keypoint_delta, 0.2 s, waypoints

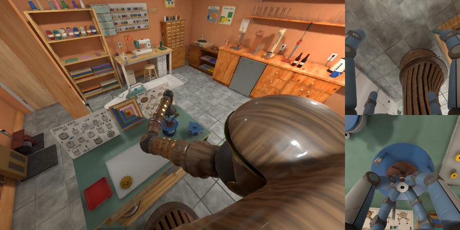R -31 811 723, 0 100 0, -100 0 -1, 21, tips 0 -21 178, 20 0 177, 0 20 177, -21 0 177. L -464 925 -399, 0 100 0, -76 0 65, 195, tips 0 110 179, 110 0 179, 0 -110 179, -110 0 179. Base. Head -36 46. Camera 1791, 0 72 70, 100 0 0

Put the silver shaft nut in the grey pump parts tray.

R500500500486499500515499500t500505497i495499497m500492496r507500497 L500500500 B500500500
